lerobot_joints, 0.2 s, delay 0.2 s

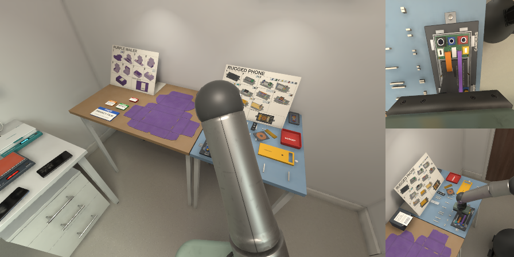R joints -30 42 -33 103 32 44 90, 561 47 32, 1 0 -100, -94 33 -1, 0. Torso joints 526. Base. Camera 14 156 691, 71 5 -70, 7 -100 0
{"j1.pos": -30.0, "j2.pos": 42.1, "j3.pos": -33.3, "j4.pos": 102.6, "j5.pos": 31.6, "j6.pos": 44.4, "j7.pos": 89.9, "grip.pos": 0, "t1.pos": 526.4, "forward.pos": 0.0, "left.pos": 0.0, "turn_left.pos": 0.0}

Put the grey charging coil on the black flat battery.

{"j1.pos": -30.2, "j2.pos": 40.5, "j3.pos": -34.4, "j4.pos": 101.7, "j5.pos": 30.0, "j6.pos": 47.0, "j7.pos": 90.2, "grip.pos": 15, "t1.pos": 526.6, "forward.pos": 0.0, "left.pos": 0.0, "turn_left.pos": 0.0}
